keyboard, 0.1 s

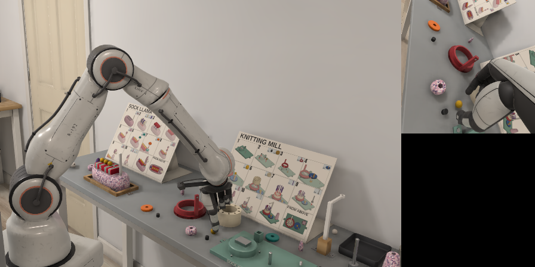R 66 686 1272, 16 99 2, -13 0 99, 27, tips 21 33 177, 22 100 178, 9 61 106, -14 57 93, -30 56 84. Base. Camera 1552, 1 29 96, 100 -3 0

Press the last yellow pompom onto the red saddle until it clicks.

> f1 x1 thumb 0 2 0 index 0 -2 0
